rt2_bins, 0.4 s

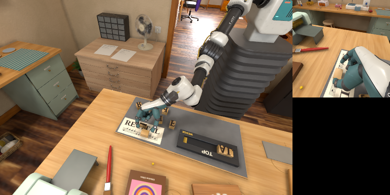R 587 -594 64, 56 -10 -82, -17 -98 0, 31, tips 15 15 124, 15 79 125, 6 43 75, -10 40 66, -22 39 59. Base. Camera 908 -552 559, -70 -9 -70, -15 99 2

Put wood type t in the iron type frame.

0 128 129 123 127 127 133 178 128 130 128 128 126 128 128 128 128 128 128 128 128 128 128 128 128 128
